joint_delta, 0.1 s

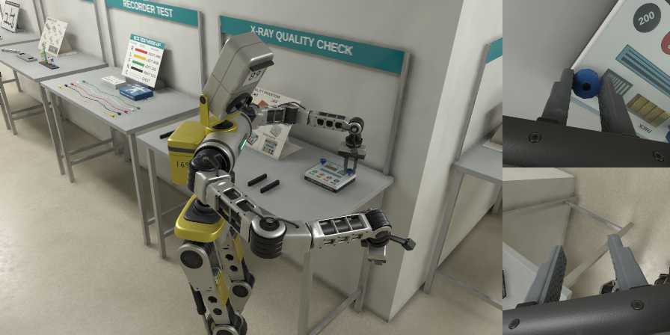R joints 81 44 -84 74 -74 65 -152, 571 -188 145, 18 49 -85, -1 -87 -50, 44. L joints 59 60 -60 73 -105 88 -91, 481 445 65, 0 0 -100, -99 17 0, 27. Torso joints 470. Base. Camera 411 -1219 984, -19 85 -49, 98 22 0

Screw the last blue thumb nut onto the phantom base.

R500499500498500500500500 L509500484495506493207473 B500500500
